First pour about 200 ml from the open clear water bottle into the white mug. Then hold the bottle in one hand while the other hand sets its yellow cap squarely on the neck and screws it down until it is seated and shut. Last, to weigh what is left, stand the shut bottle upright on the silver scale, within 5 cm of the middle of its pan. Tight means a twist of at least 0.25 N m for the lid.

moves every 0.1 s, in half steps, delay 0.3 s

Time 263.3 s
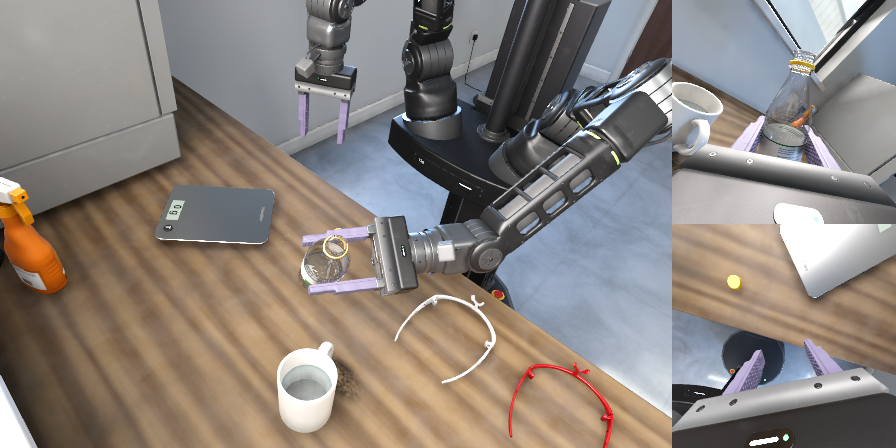C543 R498632463500600500402500521068e550543528 L496624366403501478480453586061e621573414

R505514467497464501500 L557496475469492491500
R508514466500464500500 L555492478470492492500
R509514464500464500500e500514464 L550494480474492494500
R511514465498464499500 L539496484478494494500
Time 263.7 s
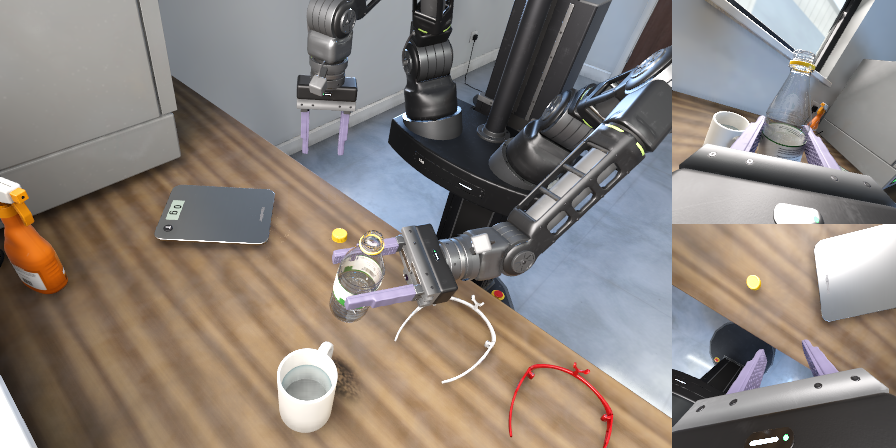C543 R499636455500600500400500493061e549546521 L508624359404502471471477593061e626569417

R512514466498464499500 L528496489484496497500
R513514464497464501500 L518496495490496497500
R513514464499464502500 L510498498
R515514465500464500500 L502496501498500499500
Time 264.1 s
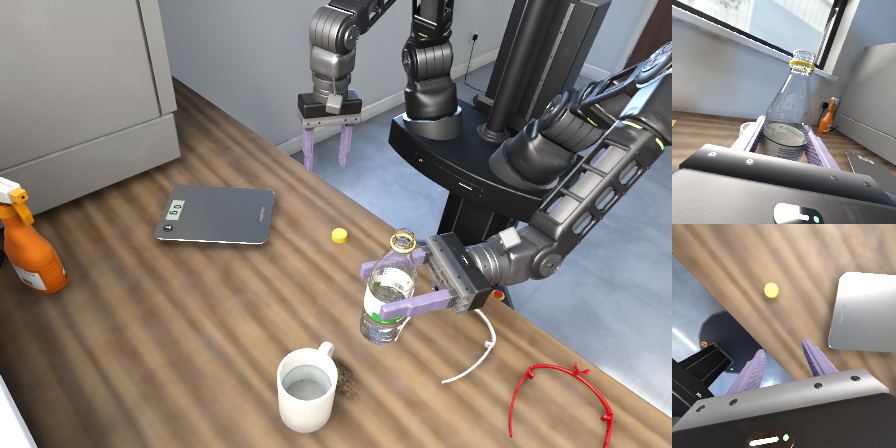C543 R501639447501600501406501466061e548548514 L518623354406501466466496594061e630566419

R514516467498464499500
R514516467498466499500
R515514465497466501500
R515514465497464501500
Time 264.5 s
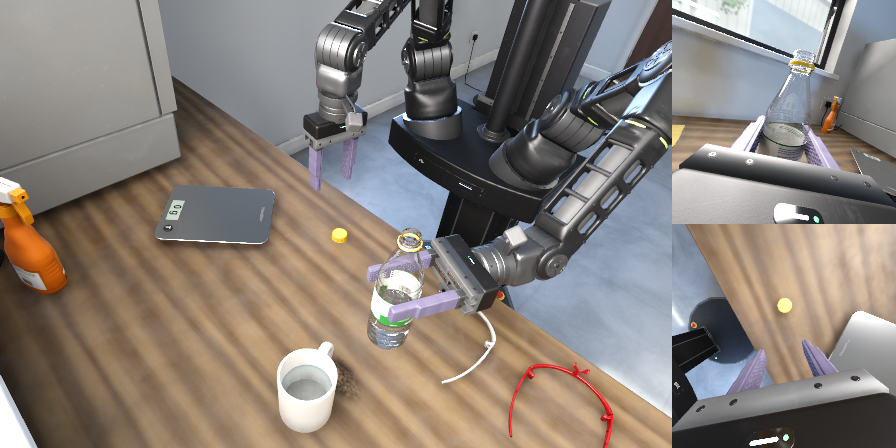C543 R504642439500600501419501441061e547552508 L520623353406500465465500593061e630565419

R515514465500464500500
R512514466500466500500
R512512470498468499500
R511510477498474499500e502516479
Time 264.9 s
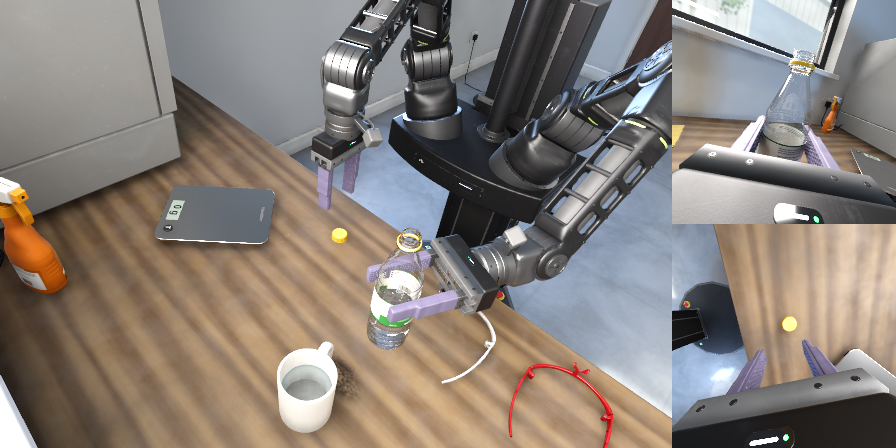C543 R507646430500600500438500421061e545555503 L520623354406500465465500594061e630565419

R507506486499482502500
R504504491499488502500
R502500496
L500498504
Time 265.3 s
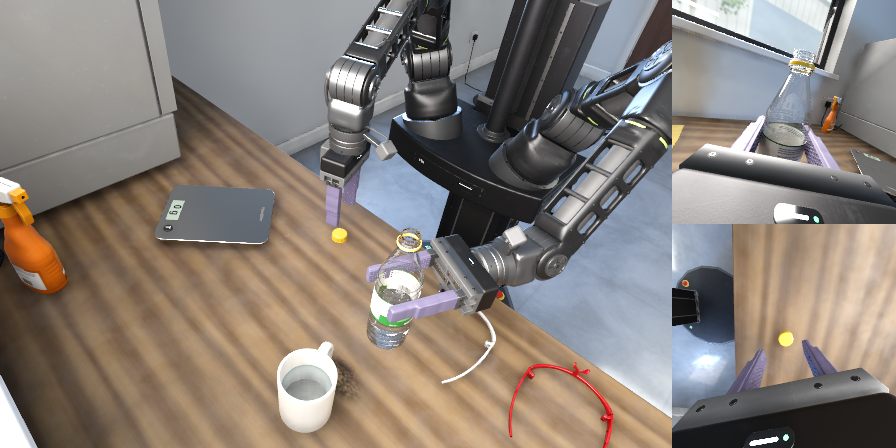C543 R509649424500600500457501410061e545559498 L520623354406500465465500594061e630565419

hold
hold
hold
hold
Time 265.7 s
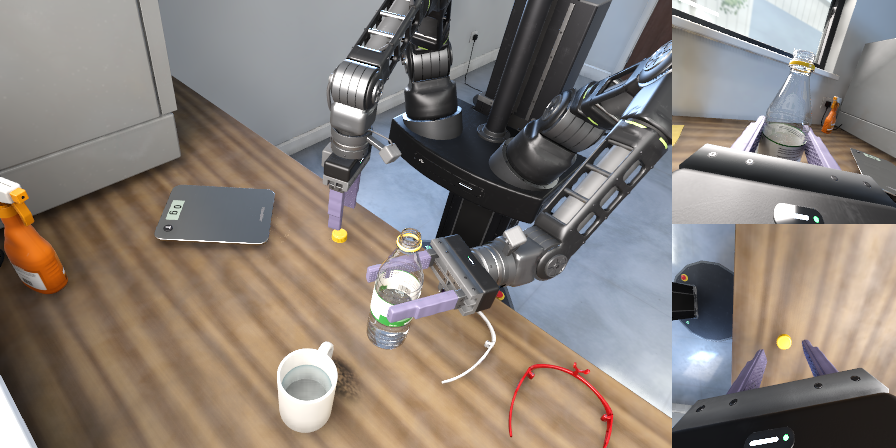C543 R510649422500600500460500408061e545560497 L520623354406500465465499594061e630565419

hold
R499498506
hold
hold
